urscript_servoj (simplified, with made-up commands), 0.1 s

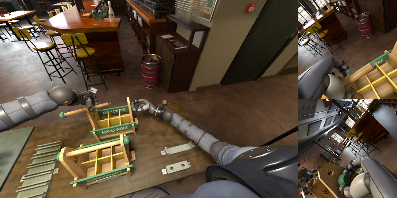R joints 14 30 -28 83 137 -26 -15, 578 -106 193, 13 99 0, 99 -13 0, 28, tips 16 25 124, 23 68 125, 6 67 125, -10 43 56, -22 42 51. L joints 87 38 -97 98 55 -57 66, 607 107 251, -1 -11 -99, -99 14 0, 38, tips 15 -20 124, 24 -73 126, 6 -73 125, -10 -40 66, -22 -39 60. Torso joints 829. Base. Camera 125 -29 722, 65 -26 -72, -37 -93 0
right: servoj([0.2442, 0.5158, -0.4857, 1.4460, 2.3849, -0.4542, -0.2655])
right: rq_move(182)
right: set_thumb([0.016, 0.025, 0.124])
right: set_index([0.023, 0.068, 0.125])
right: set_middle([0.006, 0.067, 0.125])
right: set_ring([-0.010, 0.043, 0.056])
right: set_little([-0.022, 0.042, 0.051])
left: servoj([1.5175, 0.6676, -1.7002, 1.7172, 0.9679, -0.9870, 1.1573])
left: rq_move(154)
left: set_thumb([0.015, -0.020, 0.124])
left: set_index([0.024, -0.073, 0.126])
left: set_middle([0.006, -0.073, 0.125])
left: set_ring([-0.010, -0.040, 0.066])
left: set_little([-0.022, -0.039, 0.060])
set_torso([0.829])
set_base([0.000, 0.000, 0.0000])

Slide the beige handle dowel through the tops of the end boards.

right: rq_move(222)
right: set_thumb([0.015, 0.036, 0.121])
right: set_index([0.022, 0.062, 0.124])
right: set_middle([0.006, 0.063, 0.124])
right: set_ring([-0.011, 0.043, 0.056])
left: rq_move(175)
left: set_thumb([0.015, -0.025, 0.124])
left: set_index([0.024, -0.068, 0.126])
left: set_middle([0.006, -0.069, 0.125])
set_base([0.000, 0.000, 0.0002])
